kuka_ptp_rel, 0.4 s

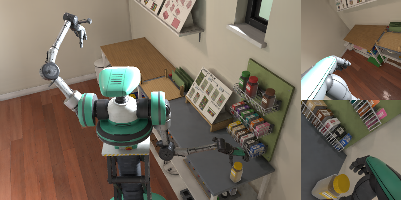R joints -13 0 102 109 28 -68 -37, -79 -690 171, -14 -21 -97, 43 -89 13, 74, tips 15 2 124, 22 91 125, 4 91 126, -13 91 122, -28 93 108. L joints -6 141 47 75 126 -92 23, 393 268 793, 0 0 -100, -100 0 0, 96, tips 15 12 123, 21 -106 124, 4 -106 125, -13 -107 122, -28 -104 102. Torso joints 436. Base. Camera -1250 -210 1543, 80 3 -60, 1 -100 -4

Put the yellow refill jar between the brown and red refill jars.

R: PTP_REL {A1 0.87, A2 -0.90, A3 -1.09, A4 -4.53, A5 0.30, A6 5.24, A7 -1.94}
R: GRIP(74.2)
